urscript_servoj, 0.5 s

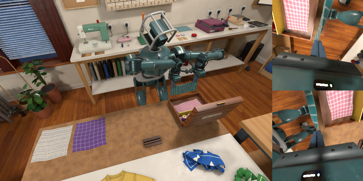R joints 121 4 -97 107 -61 78 8, 297 65 165, 1 0 -100, 100 0 1, 2. L joints 100 69 -75 134 110 -106 -22, 302 256 171, 0 2 -100, -100 -1 0, 2. Torso joints 244. Base. Camera 981 -362 864, -71 13 -69, 23 97 -6
servoj([2.1132, 0.0676, -1.6906, 1.8593, -1.0712, 1.3620, 0.1317]) # right
rq_move(250) # right
servoj([1.7403, 1.2031, -1.3027, 2.3341, 1.9145, -1.8488, -0.3809]) # left
rq_move(251) # left
set_torso([0.244])
set_base([0.000, 0.000, 0.0000])

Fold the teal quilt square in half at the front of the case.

rq_move(242) # right
rq_move(255) # left
set_base([0.000, 0.007, 0.0000])
